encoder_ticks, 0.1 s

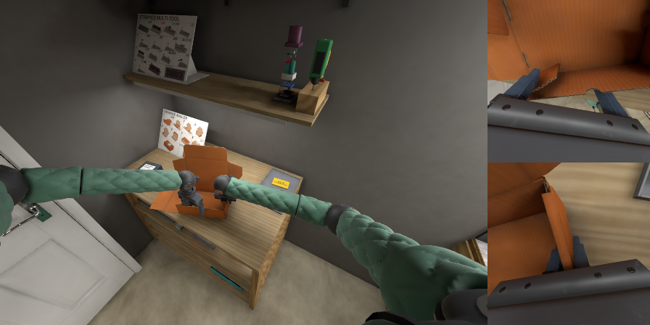R joints 43 23 -69 90 33 -85 79, 767 -27 21, 24 -8 -97, -32 -95 0, 16. L joints 78 36 -113 97 73 -61 30, 724 151 62, 1 0 -100, -62 -79 -1, 100. Torso joints 945. Base. Camera 147 -12 852, 74 -12 -66, -16 -99 0
2534,2311,1263,3067,2419,1084,2942,16,2932,2462,757,3157,2884,1350,2385,100,945,0,0,2048

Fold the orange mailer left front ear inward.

2531,2310,1257,3062,2405,1093,2946,15,2937,2470,755,3143,2898,1357,2281,100,944,0,0,2048
